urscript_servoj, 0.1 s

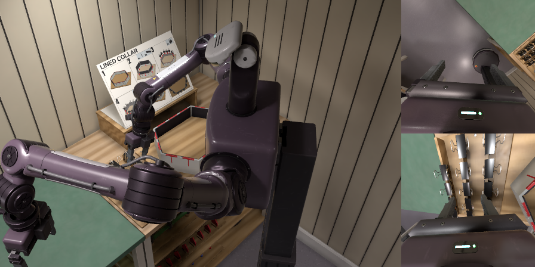R joints 79 65 -103 107 -54 -7 -17, 457 -247 143, 16 23 -96, -55 -79 -28, 60. L joints -20 139 19 93 -77 45 116, 470 389 469, 0 0 -100, 0 -100 0, 110. Torso joints 881. Base. Camera 13 856 1313, 13 -74 -67, -99 -17 0
servoj([1.3730, 1.1297, -1.7921, 1.8646, -0.9353, -0.1213, -0.2940]) # right
rq_move(115) # right
servoj([-0.3519, 2.4282, 0.3389, 1.6282, -1.3409, 0.7783, 2.0291]) # left
rq_move(0) # left
set_torso([0.881])
set_base([0.000, 0.000, 0.0000])

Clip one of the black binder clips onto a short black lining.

servoj([1.3733, 1.1326, -1.7920, 1.8669, -0.9340, -0.1211, -0.2956]) # right
servoj([-0.3479, 2.4275, 0.3402, 1.6327, -1.3424, 0.7774, 2.0322]) # left
set_base([0.000, 0.001, 0.0007])
